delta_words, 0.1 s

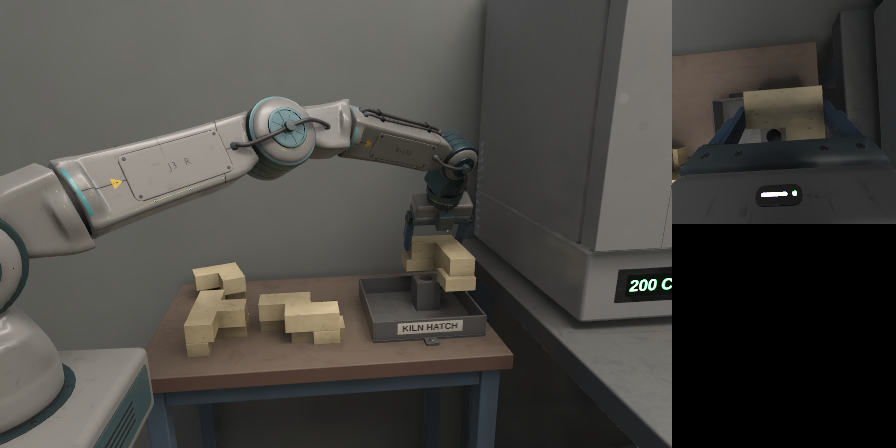R 196 320 958, -4 89 46, 100 1 8, 98. Base. Camera 1250, -1 28 96, 100 3 0

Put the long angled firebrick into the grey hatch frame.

R down 9 near 1 tipaway 0 close 6 B500500500
